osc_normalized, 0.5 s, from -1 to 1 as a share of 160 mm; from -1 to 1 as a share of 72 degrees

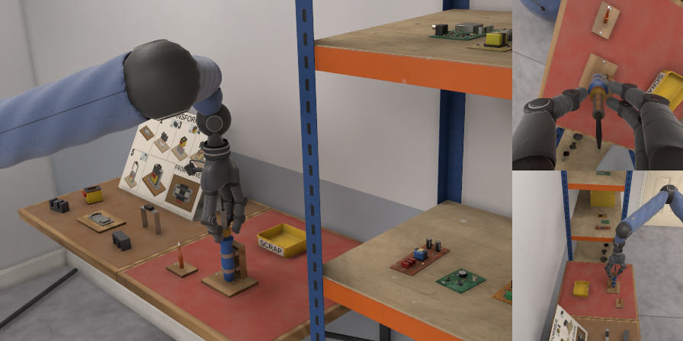R 695 -279 145, 1 0 -100, 85 52 1, 32, tips 0 -28 177, 15 27 178, -15 26 178. Base. Camera 91 -1566 800, 45 83 -34, 86 -50 -7

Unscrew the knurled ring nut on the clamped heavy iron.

[0.001, 0.003, -0.003, 0.007, 0.001, -0.490, 0.57, 0.000, 0.000, 0.000, 0.000, 0.000, 0.000, 0.000, 0.000, 0.000, 0.000, 0.000, 0.000]
